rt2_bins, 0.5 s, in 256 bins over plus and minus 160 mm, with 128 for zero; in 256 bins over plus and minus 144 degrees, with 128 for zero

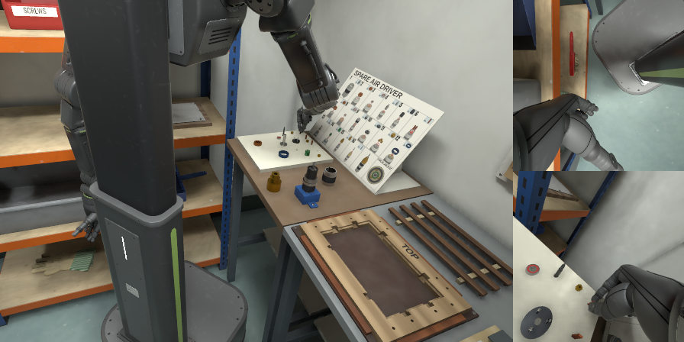R 585 -143 834, 0 0 -100, 60 80 0, 0, tips 13 33 105, 14 46 106, 5 37 62, -8 34 55, -18 33 50. L -111 273 585, -81 -5 -58, -56 -18 81, 81, tips 13 10 103, 18 -89 104, 3 -90 105, -11 -90 102, -24 -88 86. Base. Camera -521 -512 1375, 75 37 -55, 49 -87 9

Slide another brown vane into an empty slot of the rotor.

0 128 129 130 128 128 128 255 129 133 126 129 123 125 128 128 126 128 128 126 129 128 126 128 128 128 128 128 128 0 128 128 128 128 128 128 128 128 128 128 128 128 128 128 128 128 128 128
